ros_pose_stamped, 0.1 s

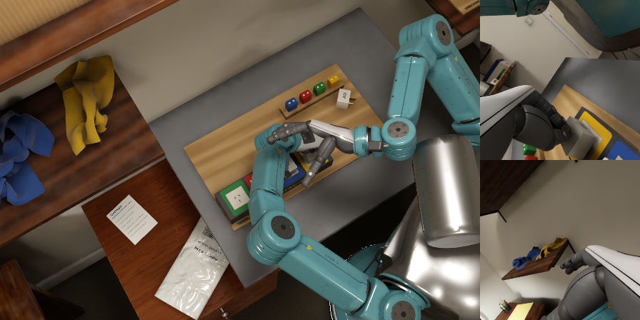R 423 126 1325, 35 89 -30, 93 -36 1, 96, tips 15 -12 123, 21 106 124, 4 106 125. L 459 -70 956, 7 -17 -98, 58 81 -10, 0, tips 12 -43 123, 20 -48 125, 3 -48 124. Base. Camera 215 528 2421, 25 -29 -92, -83 -56 -4
right_pose: {position: {x: 0.4226, y: 0.1259, z: 1.3249}, orientation: {x: -0.665, y: -0.457, z: -0.489, w: 0.331}}
right_gripper: {position: 0.0960}
right_thumb: {thumb_x: 0.0150, thumb_y: -0.0120, thumb_z: 0.1231}
right_index: {index_x: 0.0212, index_y: 0.1056, index_z: 0.1243}
right_middle: {middle_x: 0.0040, middle_y: 0.1063, middle_z: 0.1253}
left_pose: {position: {x: 0.4593, y: -0.0702, z: 0.9561}, orientation: {x: 0.302, y: 0.949, z: -0.070, w: 0.058}}
left_gripper: {position: 0.0000}
left_thumb: {thumb_x: 0.0124, thumb_y: -0.0430, thumb_z: 0.1232}
left_index: {index_x: 0.0197, index_y: -0.0480, index_z: 0.1245}
left_middle: {middle_x: 0.0032, middle_y: -0.0479, middle_z: 0.1240}
base: {forward: 0.0000, left: 0.0000, turn_left: 0.000}

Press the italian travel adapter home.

right_pose: {position: {x: 0.4233, y: 0.1256, z: 1.3242}, orientation: {x: -0.665, y: -0.457, z: -0.489, w: 0.331}}
left_pose: {position: {x: 0.4590, y: -0.0671, z: 0.9411}, orientation: {x: 0.302, y: 0.949, z: -0.069, w: 0.059}}
left_thumb: {thumb_x: 0.0154, thumb_y: -0.0460, thumb_z: 0.1212}
left_index: {index_x: 0.0217, index_y: -0.0470, index_z: 0.1235}
left_middle: {middle_x: 0.0042, middle_y: -0.0489, middle_z: 0.1240}
base: {forward: 0.0000, left: -0.0002, turn_left: 0.000}
